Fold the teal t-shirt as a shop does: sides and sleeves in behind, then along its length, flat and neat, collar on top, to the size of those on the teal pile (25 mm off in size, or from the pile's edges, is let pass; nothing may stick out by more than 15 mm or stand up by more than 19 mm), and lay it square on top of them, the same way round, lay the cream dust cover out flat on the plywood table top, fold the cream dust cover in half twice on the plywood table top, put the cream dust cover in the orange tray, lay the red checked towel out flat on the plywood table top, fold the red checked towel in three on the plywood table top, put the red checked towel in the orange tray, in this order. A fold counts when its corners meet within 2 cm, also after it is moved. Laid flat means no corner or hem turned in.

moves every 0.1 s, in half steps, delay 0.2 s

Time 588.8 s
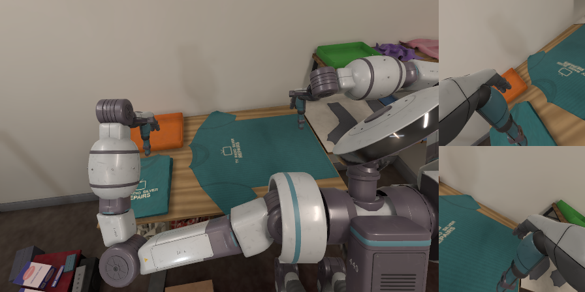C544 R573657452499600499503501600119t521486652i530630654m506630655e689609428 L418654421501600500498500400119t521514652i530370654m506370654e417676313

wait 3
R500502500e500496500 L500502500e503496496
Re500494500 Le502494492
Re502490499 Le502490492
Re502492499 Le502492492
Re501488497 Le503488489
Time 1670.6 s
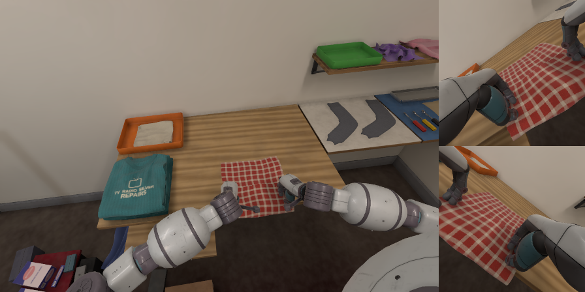C544 R554715386498599510479489597015t521540653i530575655m506575655e673681328 L496715381499599510504510401014t521459653i530425655m506425655e401676286

Rt500496501
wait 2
R502500499 L501500497
R502494499t501497502 L501492497
R502488499 L501486497
R500484500t500502501 L502484499t501500500
R500488500t500504499 L500490500t500497499
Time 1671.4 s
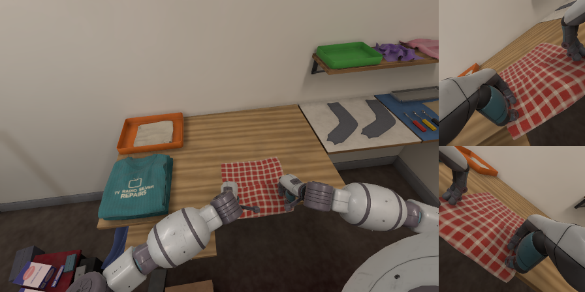C544 R554714386498599510479490597018t522536654i530575655m506575655e673680328 L496714381499599510504510401017t521463654i530425655m506425655e400675286

L500496500
Rt500503499 Lt500497499
hold
Lt500499500
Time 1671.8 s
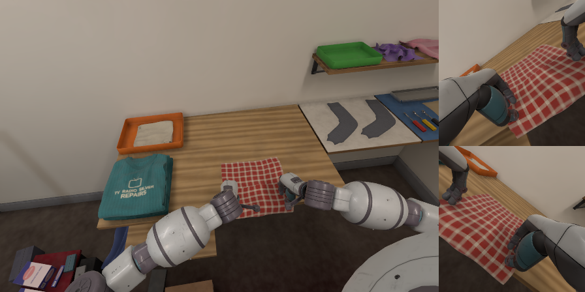C544 R554712386498599510479489597015t522540654i530575655m506575655e673680328 L497712381499599510504510401015t521461653i530425655m506425655e400675286

hold
hold
hold
R501488497503498501500t499499500m500501500 L499488498504500500500t500501500i500499500m500499500
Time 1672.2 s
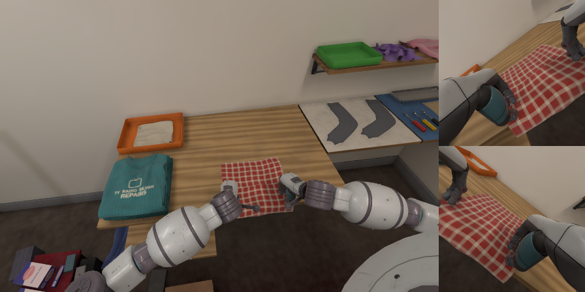C544 R554712386498599510479489597014t522541653i530575655m506575655e673680328 L497712381499599510504510401014t522460653i530425655m506425655e400675286

R502478492508496502500t499496500i500504500m500504500 L499478494509502500500t500504500i500495500m500495500
R504472486514494504500t500493500i500507500m500508500 L499474489513502499500t500508500i500492500m500492500
R505478481519494505500t500490500i500510500m500510500 L499480482519502501500t500510500i500490500m500490500
R507488475525496507500t500489500i500511500m500511500 L500490475526502501500t500511500i500489500m500489500
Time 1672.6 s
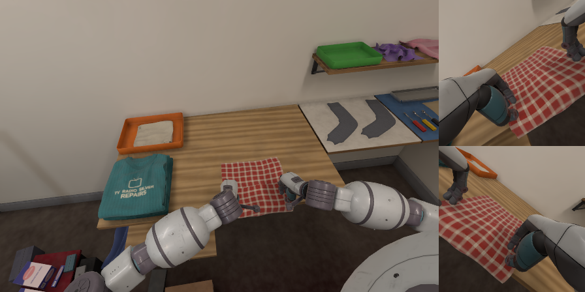C544 R554709386497599514477486596018t521539653i530577655m506577655e675679327 L496709380500599514503514401019t521462653i530422655m506422655e399674285

R508498470529500507500t500488500i500511500m500511500e531510462 L501500469531502501500t500511500i500489500m500489500e478512453
R507504464530500508500t500488500i500511500m500511500 L502504462532500500500t500512500i500489500m500489500
R508504461532500507500t500488500i500511500m500511500 L501504461532500500500t500512500i500489500m500489500
R508506457532500507500t500489500i500511500m500511500 L502506458532500500500t500512500i500489500m500489500
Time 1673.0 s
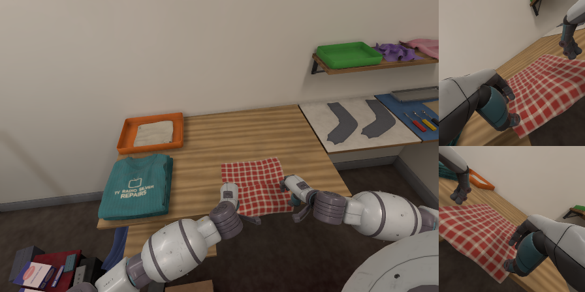C544 R556707381492595531477468592045t521525654i530591655m506591655e681681320 L496707376499595532502532405046t521475653i530409655m506409655e395677276

R508506457532500507500t500490500i500510500m500510500 L503506460532500500500t500510500i500490500m500490500
R507506459531500510500 L503506460532500500500
R506506462531500510500e521522452 L502508462532500500500e494522448
R505508465532500507500 L503508464532500500500e496520452
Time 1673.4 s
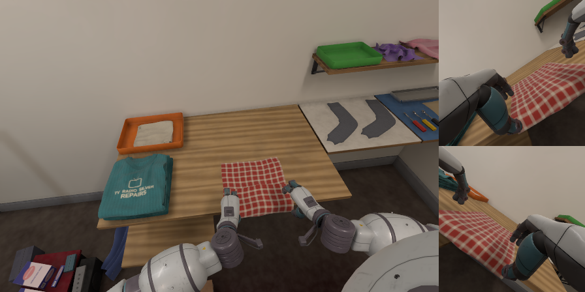C544 R557707374487585551479447582071t521512654i530604655m506604655e686686309 L497707368499585553502553415073t521488653i530396655m506395655e393682264

R506508469532500507500 L501508469532500500500e500522454
R504510475532500507500 L501510474532500500500e503526457
R504510479532500507500 L499512478532500500500e506528458
R504514482532500507500 L498516480533498502500e507528464
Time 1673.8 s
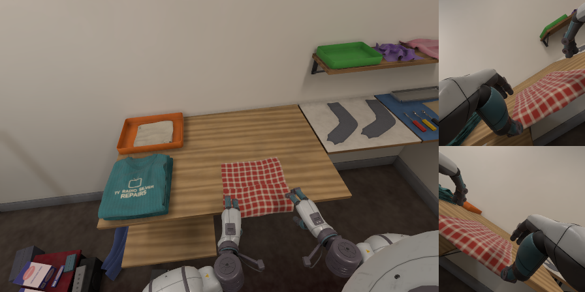C544 R558708368482571568483430569075t521510654i530606655m506606655e689691301 L497707362499571570502570429076t521490653i530394655m506394655e393686254

R504520482533500509500 L499520482533498502500e511530471
R505526484533500509500 L501524486532500500500
R503530485530500508500 L499530487532500500500
R502532487530500508500 L499534487532500500500
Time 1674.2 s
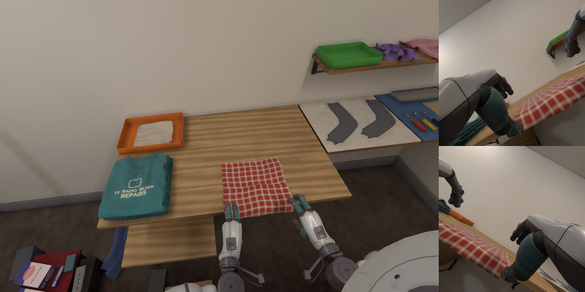C544 R559709364479553582487415551075t521510654i530606655m506606655e690696293 L497709359498553585502585447076t521490653i530394655m506394655e394691248

R503536489532500507500 L499538487532500500500
R503540489532500507500 L500540491533500502500
R502540492532500507500 L501540493532500500500e524536502
R502538495527500508500 L500538496530500499500e525532507
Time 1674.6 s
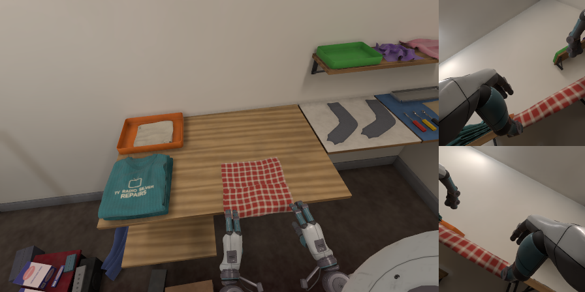C544 R560715362477532592492405531075t521510654i530606655m506606655e688702289 L497715356498533594501594467076t521490653i530394655m506394655e398698244

R501534497525500507500 L501534497525500500500e523530508
R501526497519500505500 L499526498519498501500e519524505
R499520498513500502500 L499518498514498501500
R500508500505500502500 L498508501
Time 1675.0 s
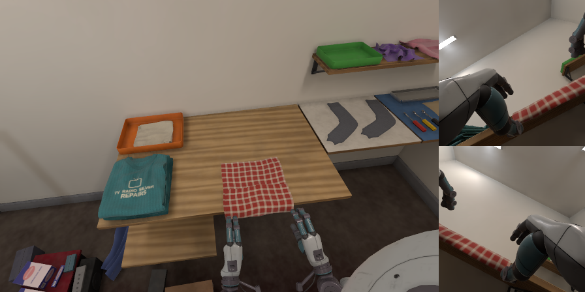C544 R560721361475513596497401513075t521510654i530606655m506606655e683708288 L497721355499513599501599487076t521490653i530394655m506394655e403704245

L500504500
R500500500500500500500
hold
R501500502
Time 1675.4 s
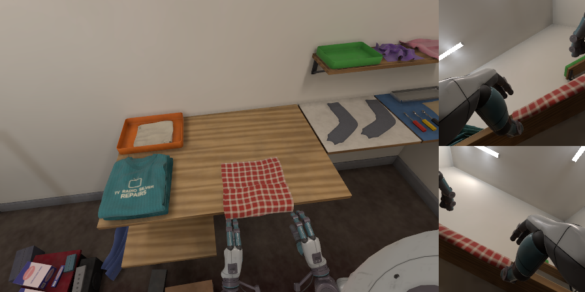C544 R560723361475509596498400508075t521510654i530606655m506606655e683708288 L497723355498509600500600491076t521490653i530394655m506394655e404706246

R500500504 L500500504
R499500507 L499500507
R499502510 L500502512
R498502513 L499502514
R498502517e495498512 L498502517
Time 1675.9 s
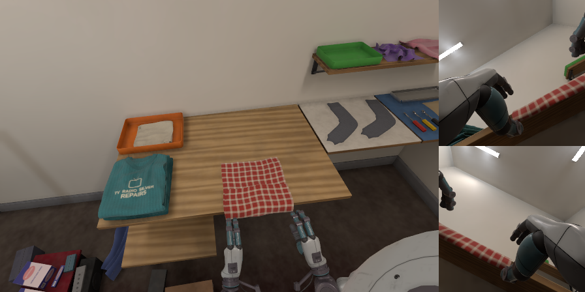C544 R560723362475509596498400509075t521510654i530606655m506606655e682708288 L497723356498509600500600491076t521490653i530394655m506394655e404706246

R497502520e494498515 L496500518
R497504520 L497502520
R497502520 L498502522
R498502522 L498502522
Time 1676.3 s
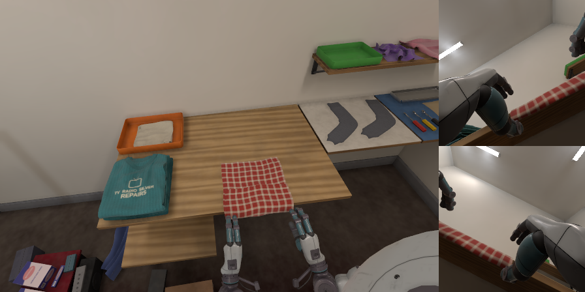C544 R559723365475509596498400508075t521510654i530606655m506606655e681708291 L496723360498509600500600491076t521490653i530394655m506394655e405706248

R498502522 L497500520
R497502520 L497498520
R497500520 L497498520
R498500524 L498500522
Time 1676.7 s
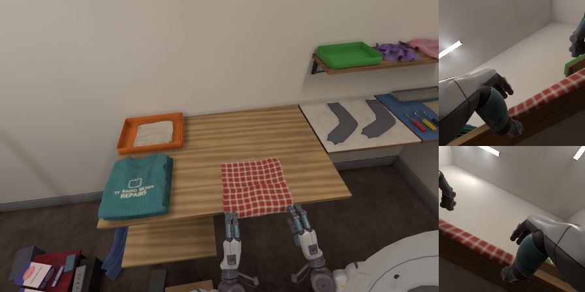C544 R559724370475509596498400509075t521510654i530606655m506606655e680708292 L496723364498509600500600491076t521490653i530394655m506394655e406707250

R499500526 L498502524
R497500527 L499500526
R497500527 L498500524e501496518
R496500525 L497500523
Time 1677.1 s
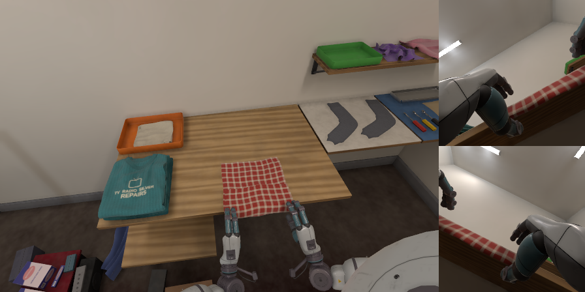C544 R559724375475509596498400508075t521510654i530606655m506606655e679709294 L495723369498509600500600491076t521490653i530394655m506394655e407707252

R497500523 L495500524
R497500520e493496513 L497500520
R500498516 L499498514
R499496510 L500498509
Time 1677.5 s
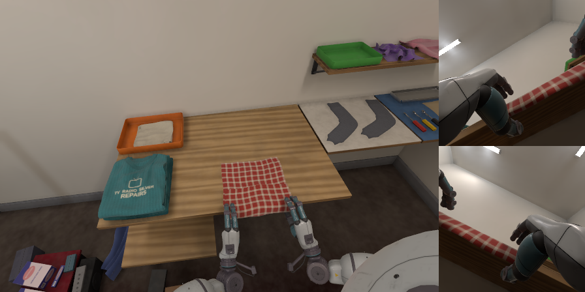C544 R558724380475509596498400509075t521510654i530606655m506606655e677709296 L495723374498509600500600491076t521490653i530394655m506394655e407707255

R499496503 L500496504
R500488500 L500486500
R501482497 L501480497
R501482493 L501480493
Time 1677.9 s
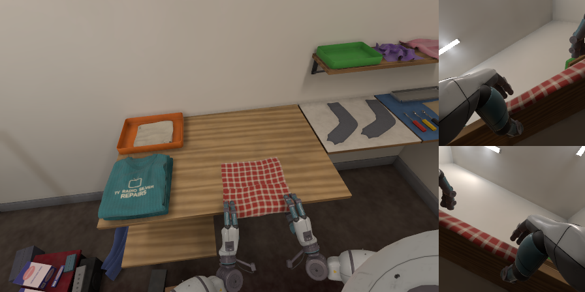C544 R558723381475509596498400509075t521510654i530606655m506606655e677708297 L495723375498509600500600491076t521490653i530394655m506394655e407707256

R502486487 L501484490
R502490483 L501488486
R503490480 L502490483
R501488481 L502490483
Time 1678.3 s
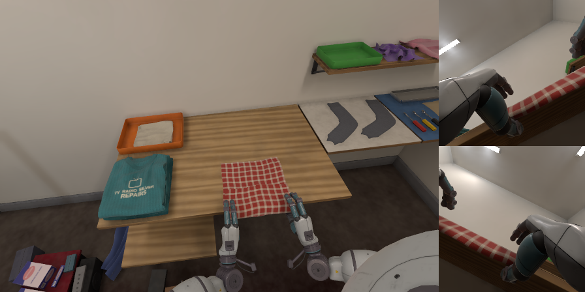C544 R558720380475509596498400509075t521510654i530606655m506606655e679707296 L495719374498509600500600491076t521490653i530394655m506394655e406706255

R502486483 L501488486
R502486487 L500486488
R503484489 L501486490
R502484492 L502486492
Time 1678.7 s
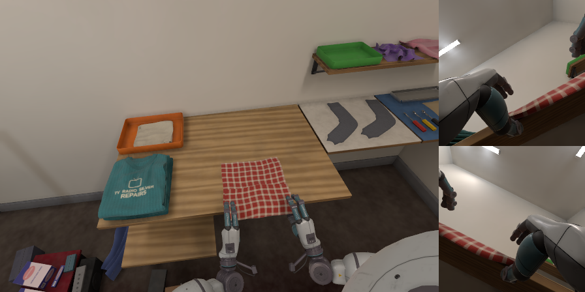C544 R558717376475509596498400509075t521510654i530606655m506606655e681706294 L495717370498509600500600491076t521490653i530394655m506394655e405705253

R501486493 L501486493
R500488496e501494506 L500488496
R499490498
L500498500
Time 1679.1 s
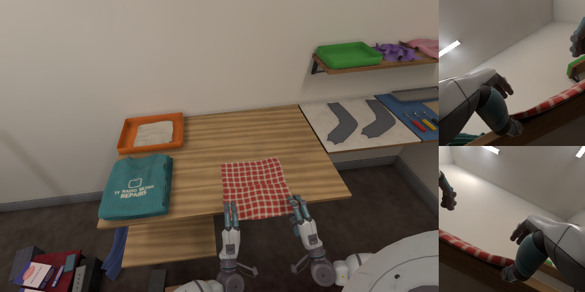C544 R559714374475509596498400509075t521510654i530606655m506606655e682705294 L495714369497509600500600491076t521490653i530394655m506394655e404704252

hold
hold
R500502500t500504500i500497500m500496500 Lt500495500i500503500m500504500
Rt500505500i500496500m500495500 L500502500t500494500i500505500m500505500
R499504498i500496500m500495500 L500504500t500494500m500505500
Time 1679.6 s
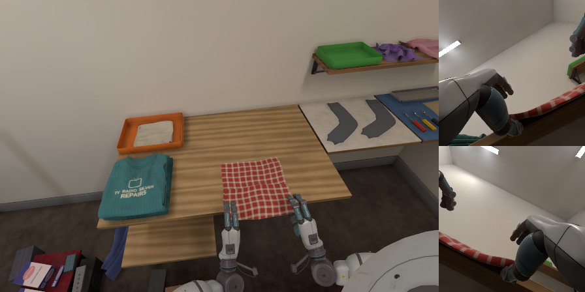C544 R558713374475509596498400509075t521510654i530606655m506606655e682705295 L495713369498509600500600491076t521490653i530394655m506394655e404704252

R499504498t500504500i500495500m500495500 L500504500t500496500i500505500m500505500
R500504500t500503500i500495500m500495500 L500504500t500496500i500505500m500505500
R500504500t500503500i500495500m500495500 L500504500i500505500m500505500
R500504500t500503500i500495500m500495500 L500504500t500497500i500505500m500506500
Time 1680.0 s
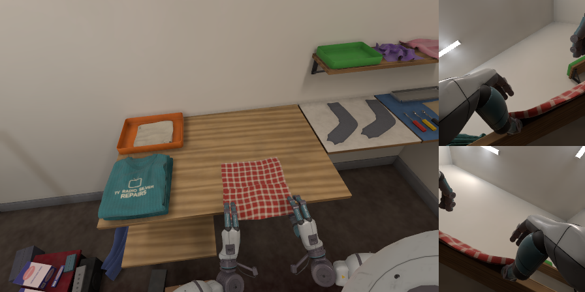C544 R558714374475509596498400509064t521515654i530600655m506600655e682705295 L495714369498509600500600491063t521484653i530400655m506400655e404704252

Rt500504500i500495500m500495500 L500504500t500496500i500505500m500506500
R500502500t500504500i500494500m500495500 Li500505500m500506500
R500504500t500504500i500494500m500495500 L502504499t500496500i500506500m500506500
R500504500t500504500i500494500m500495500 L500504500t500496500i500505500m500506500
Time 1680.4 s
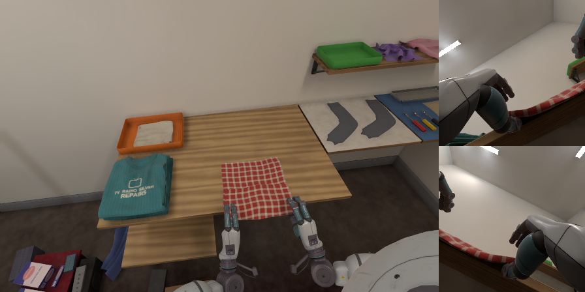C544 R558715374475509596498400509054t521519654i530594655m506593655e682705294 L495715369498509600500600491053t522480653i530406655m506407655e404704252

R500504500t500505500i500494500m500495500 L500504500t500496500i500506500m500506500
R500504500t500505500i500494500m500495500 L500502500t500496500i500506500m500506500
R500504500t500505500i500494500m500495500 L499504498t500495500i500506500m500506500
R502504499t500505500i500494500m500495500 L499504498t500495500i500506500m500506500
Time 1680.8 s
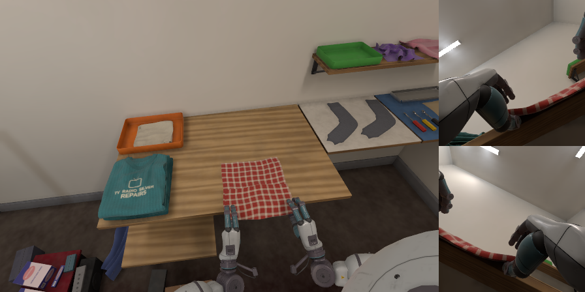C544 R558716374475509596498400509042t522524654i530586655m506587655e681706294 L495715369498509600500600491041t522475653i530413655m506415655e404704252

R502504499t500506500i500494500m500495500 L500504500t500495500i500506500m500506500
R500504500t500506500i500494500m500495500 Lt500495500i500506500m500506500
R500504500t500506500i500494500m500495500 L500504500t500495500i500506500m500506500
R500504500t500506500i500494500m500495500 L500504500t500495500i500506500m500506500
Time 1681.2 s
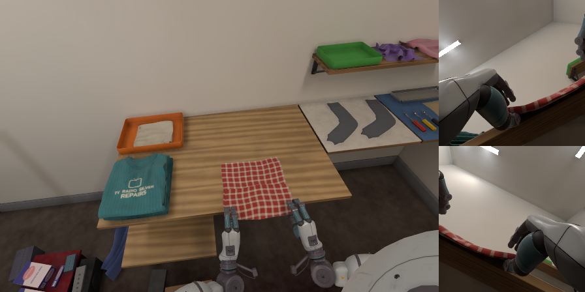C544 R559716374475509596498400509029t522530654i529579655m506581655e681706294 L496716368498509600500600491028t522470653i530421655m506422655e405705252

R500504500t500506500i500494500m500495500 L500504500t500495500i500506500m500506500
R500504500t500506500i500493500m500494500 L500504500t500494500i500506500m500506500
R500504500t500506500i500493500m500494500 Lt499494500i500506500m500506500
R499504498t499506500i500493500m500494500 L500504500t499494500i500507500m500506500e497496506
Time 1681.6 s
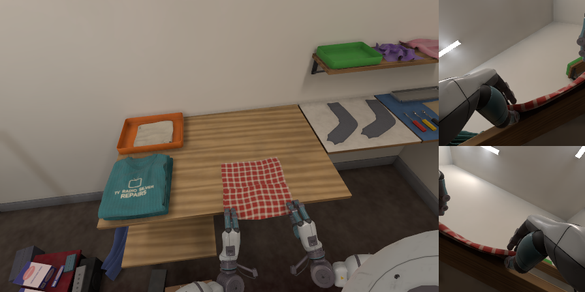C544 R558717374475509596498400509015t522538654i529572655m506575655e681706294 L496717368498509600500600491015t522464654i530428655m506430655e405705252

Rt499506500i500493499m500494500 L500504500t500494500i500507500m500506500
R500502500t500506500i500494499m500494500 Lt500494500i500507499m500505499
Rt500507500m500494500 Lt500494500
Rt500508499m500494499 Lt500493499
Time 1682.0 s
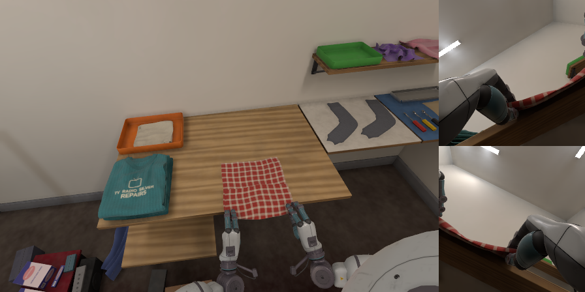C544 R558718374475509596498400509001t521544654i530564655m506567655e681707294 L496717368498509600500600491000t521457654i530436655m506437655e405705253

Rt501512496i500492497m500497498 Lt500496499
Rt504528490i499483493m501492496 Lt501483494i499512495m501506497
Rt506540482i498475488m501488493 Lt503469488i499521491m501511495
Rt507544480i498474487m501487493 Lt505459481i498528486m501514492
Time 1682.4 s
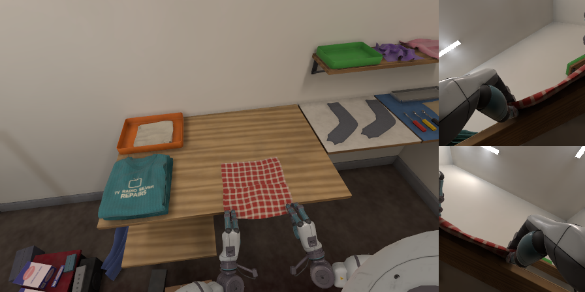C544 R558718374475509596498400509000t520545654i530562655m506562654e681706294 L496718368498509600500600491000t521456654i530437655m506438655e405705252

Lm501513493
Rm503491495
hold
hold
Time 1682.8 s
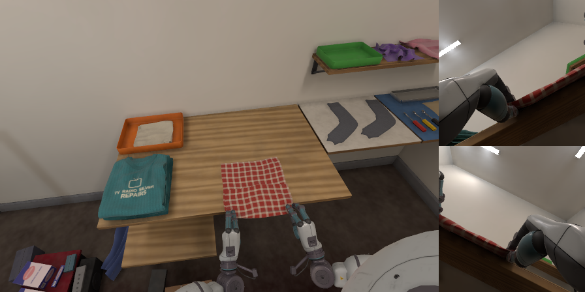C544 R558718374475509596498400509000t520547654i530562655m504559653e681706294 L496718368498509600500600491000t522454654i531437655m509439655e405705253

Rm501490494
hold
hold
hold
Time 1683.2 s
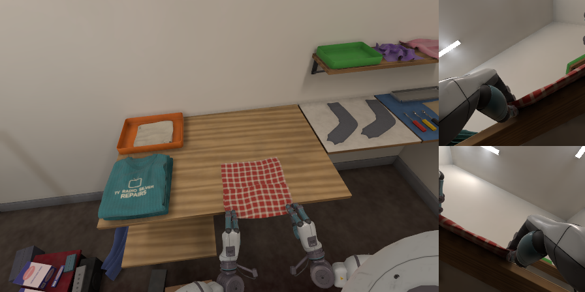C544 R558718374475509596498400509000t520548654i530562655m506560653e681706294 L496718368498509600500600491000t522454654i531437655m508440655e405705253

R500496500497500499500 L500496500496500500500
R500492500495502498500 L500492500493500499500
R501484502489502497500 L500484500488500500500
R498478501485504497500 L501480502484500500500
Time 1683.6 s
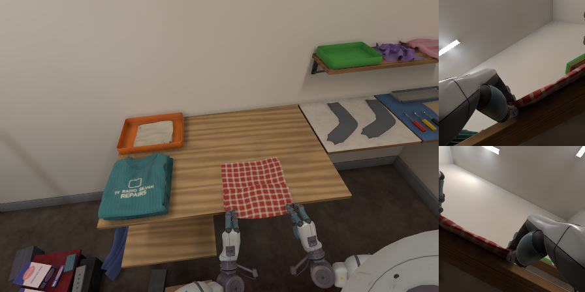C544 R559717374476511596497401510000t520548654i530562655m505559653e681706294 L495717368497511599500599489000t522454654i531437655m508440655e404704252

R499472503481504495500 L500474504479498500500
R499472503478504494500 L500472504477498499500
R500472504478502494500e512478509 L500472504477500499500
R498474505476502495500e510480513 L500474504477500499500
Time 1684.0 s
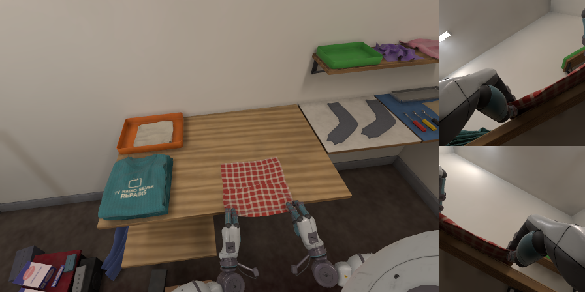C544 R558713375479524595494403523000t520548654i530562655m505560653e684704294 L495713369496525597501597476000t522454654i531437655m508440655e401700251

R499472510476502495500e508480514 L499474507477500499500
R499474510476500495500e508480514 L499474510477500499500
R500474512478500494500e507478517 L498474513477500499500
R500476512476500495500e505478518 L501476513477500499500
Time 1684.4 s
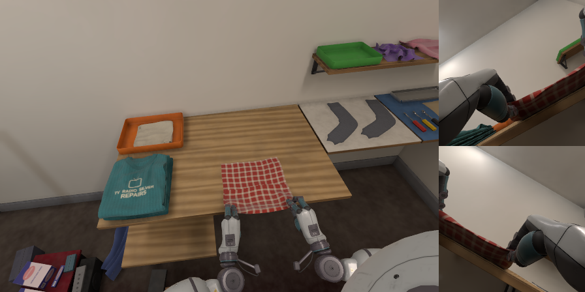C544 R558708376481540590491408539000t520548654i530562655m505560653e685700296 L495709370497540591502592460000t522454654i531437655m508440655e398696252

R499476514476500495500e503478521 L499476514477500499500
R498476517476500495500e500476525 L497476515477500499500
R499478519476500495500e500476528 L498478517477500499500
R499478519476500495500e499474531 L499476519477500499500
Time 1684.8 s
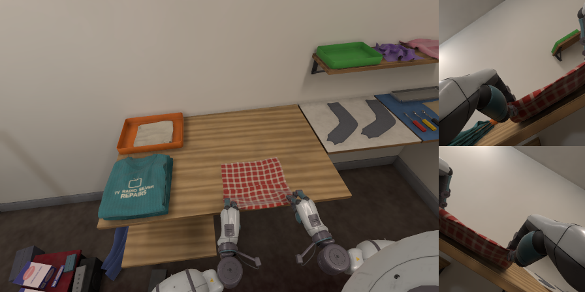C544 R558704378482555582488416553000t520548654i530563655m505560653e686695301 L495705373497555584502584445000t522454654i531437655m508440655e396691256

R499480519476500495500e497476531 L499480519475500500500
R498480522476500495500e494474533 L497480520475500500500
R498482522476500495500e494474533 L498482522476500498500
R498482522476500495500e491474533 L498482522476500498500
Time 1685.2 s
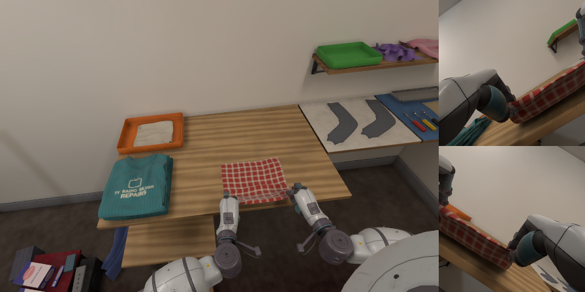C544 R558701382484568572485426566000t520549654i530563655m505560653e686690307 L495701377497568573502573432000t522454654i531437655m508440655e395686263

R499482523476500495500t506540481e489474534 L498484522477500499500
R498484524476500495500e487474535 L497484523477500499500
R498488524476502495500e487474537 L498486524477500499500
R498488524476502495500 L498486524476500498500
